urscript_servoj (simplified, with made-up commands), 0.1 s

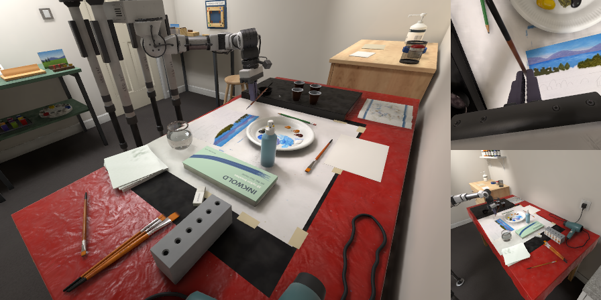R joints -64 86 82 106 97 93 135, 753 98 80, 15 -1 -99, 8 -100 2, 5. Torso joints 527. Base. Camera 1239 -641 417, -55 61 -56, 76 64 -4
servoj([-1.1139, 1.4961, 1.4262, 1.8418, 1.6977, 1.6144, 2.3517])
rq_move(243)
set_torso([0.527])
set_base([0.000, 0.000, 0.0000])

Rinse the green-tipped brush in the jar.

servoj([-1.0678, 1.4959, 1.4365, 1.8120, 1.7078, 1.6047, 2.3350])
rq_move(255)
set_base([0.000, 0.000, -0.0001])
